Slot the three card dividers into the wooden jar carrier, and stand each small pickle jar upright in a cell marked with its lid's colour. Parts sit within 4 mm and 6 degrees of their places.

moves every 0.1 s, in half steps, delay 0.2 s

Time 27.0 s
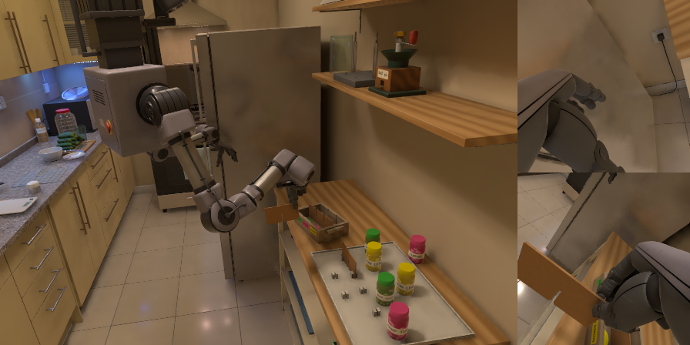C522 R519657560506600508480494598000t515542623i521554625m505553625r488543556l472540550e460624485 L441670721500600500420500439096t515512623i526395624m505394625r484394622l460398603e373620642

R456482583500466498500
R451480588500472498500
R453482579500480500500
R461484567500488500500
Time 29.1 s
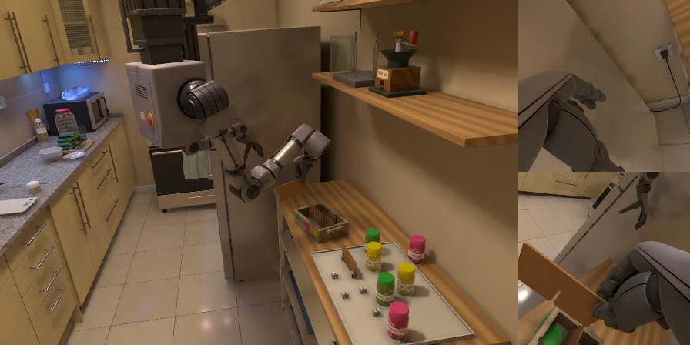C522 R536650602506599510453494588000t515542623i521554625m505553625r488543556l472540550e479628544 L482670735500600500417500444096t515512623i526395624m505394625r484394622l460398603e410620659

B540493491
B528495494
B513498497
hold
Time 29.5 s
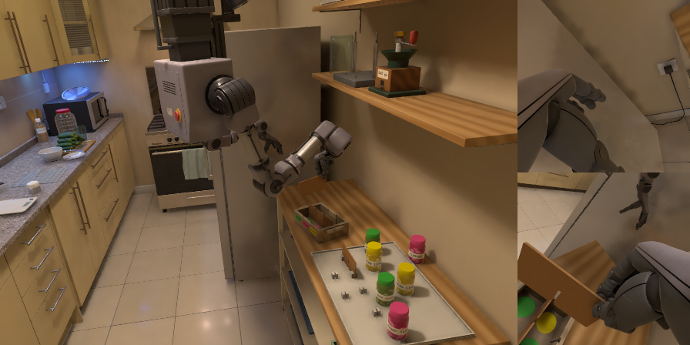C522 R557649607506599509456494590000t515542623i521554625m505553625r488543556l472540550e499628551 L507670741500600500415500447096t515512623i526395624m505394625r484394622l460398603e433620669

hold
hold
hold
hold
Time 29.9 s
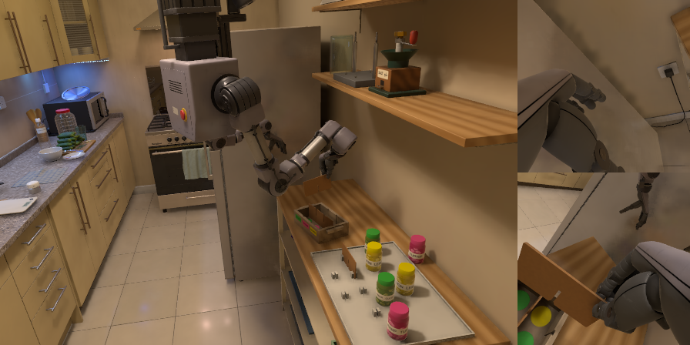C522 R560650607506599509457494590000t515542623i521554625m505553625r488543556l472540550e501628552 L511670742500600500415500447096t515512623i526395624m505394625r484394622l460398603e436620670

hold
R498512500
R498524500
R496532499
